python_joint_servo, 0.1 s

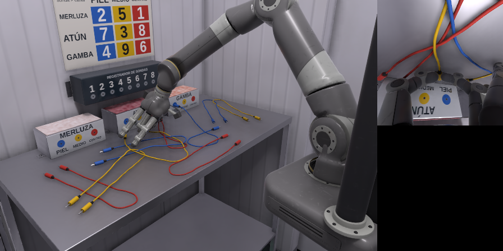R joints 10 36 32 97 -27 31 -97, 711 214 10, 37 26 -89, -48 87 5, 4, tips 0 -16 158, 30 121 160, 0 12 160, -30 118 163. Torso joints 682. Base. Camera -266 682 475, 76 -52 -39, -58 -82 -2
arm.servo_j([0.170, 0.625, 0.566, 1.701, -0.476, 0.540, -1.697])
arm.gripper.move(0.004)
arm.move_thumb(0.000, -0.016, 0.158)
arm.move_index(0.030, 0.121, 0.160)
arm.move_middle(0.000, 0.012, 0.160)
arm.move_ring(-0.030, 0.118, 0.163)
torso.move(0.682)
base.move(0.000, 0.000, 0.000)

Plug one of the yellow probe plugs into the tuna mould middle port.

arm.servo_j([0.171, 0.617, 0.565, 1.705, -0.477, 0.539, -1.695])
arm.gripper.move(0.000)
arm.move_thumb(0.000, -0.009, 0.154)
arm.move_index(0.030, 0.113, 0.166)
arm.move_middle(0.000, 0.000, 0.154)
arm.move_ring(-0.030, 0.117, 0.164)
